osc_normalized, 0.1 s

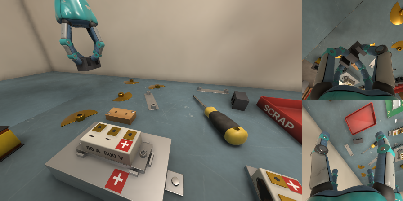R 418 -329 270, 0 0 -100, 0 100 0, 126, tips 0 -73 123, 72 0 123, 0 72 123, -72 0 123. L 483 165 127, 0 0 -100, 98 -19 0, 58, tips 0 35 122, 19 0 118, 0 -36 123, -16 0 117. Base. Head -2 28. Camera 168 -3 156, 88 -3 -47, -3 -100 0

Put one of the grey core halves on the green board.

[0.000, 0.000, 0.000, 0.000, 0.000, 0.000, -1.00, 0.000, 0.000, 0.000, 0.000, 0.000, 0.000, 0.000, 0.000, 0.000, 0.000, 0.000, 0.000, -0.002, -0.069, 0.057, 0.000, 0.000, 0.000, 0.31, 0.000, 0.004, 0.006, 0.000, 0.000, 0.000, 0.000, 0.000, 0.000, 0.000, 0.000, 0.000, 0.000, 0.000, 0.000, 0.000, 0.000]
